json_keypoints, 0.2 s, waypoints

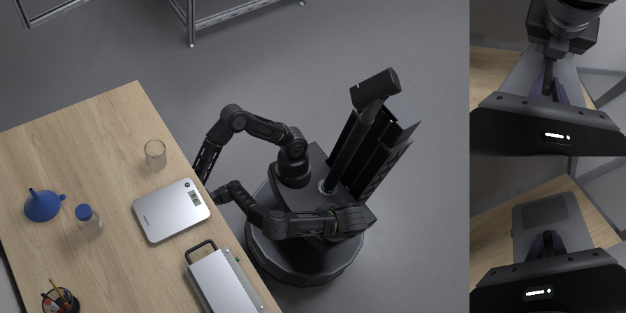R 686 -271 481, 62 -15 -77, -24 -97 0, 22. L 572 -244 479, 90 -22 -38, -24 -97 0, 22. Camera 890 469 2283, -32 -40 -86, -85 52 8
{"right": {"points": [611.2, -253.0, 572.9, 690.6, -251.0, 480.6, 680.6, -291.7, 480.6]}, "left": {"points": [464.6, -217.4, 525.0, 567.4, -264.0, 479.1, 577.2, -223.3, 479.0]}}

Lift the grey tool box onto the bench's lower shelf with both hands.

{"right": {"points": [626.8, -245.4, 558.7, 704.7, -249.9, 467.0, 700.7, -269.8, 466.8]}, "left": {"points": [480.6, -220.2, 508.2, 588.1, -250.6, 463.3, 591.9, -230.6, 463.3]}}
